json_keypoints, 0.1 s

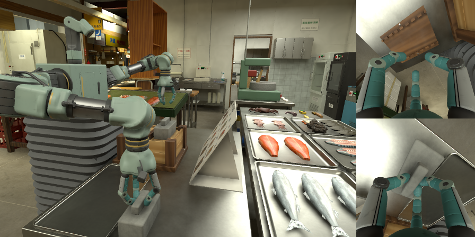R 523 -427 74, 0 0 -100, -100 -1 0, 17, tips 0 -21 147, 9 11 143, -10 11 143. L 373 312 221, 0 0 -100, -1 -100 0, 45, tips 0 30 147, 26 -15 147, -26 -15 146. Base. Camera 743 -902 427, -23 94 -24, 97 24 1
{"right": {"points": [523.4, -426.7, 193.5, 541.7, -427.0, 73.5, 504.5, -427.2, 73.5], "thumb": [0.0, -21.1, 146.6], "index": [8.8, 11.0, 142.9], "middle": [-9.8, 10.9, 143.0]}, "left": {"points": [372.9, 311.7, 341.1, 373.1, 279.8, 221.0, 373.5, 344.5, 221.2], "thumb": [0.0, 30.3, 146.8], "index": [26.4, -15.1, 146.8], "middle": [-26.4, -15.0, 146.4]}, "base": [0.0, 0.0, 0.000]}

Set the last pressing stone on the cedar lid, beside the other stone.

{"right": {"points": [523.4, -426.2, 194.4, 533.1, -426.6, 74.3, 513.1, -426.7, 74.4], "thumb": [0.0, 6.1, 130.4], "index": [-5.6, -9.7, 129.0], "middle": [5.2, -9.2, 128.7]}, "left": {"points": [372.9, 311.7, 341.1, 373.1, 279.7, 221.0, 373.5, 344.5, 221.2], "thumb": [0.0, 30.4, 146.8], "index": [26.5, -15.0, 146.7], "middle": [-26.5, -15.0, 146.3]}, "base": [-0.1, 0.0, 0.000]}
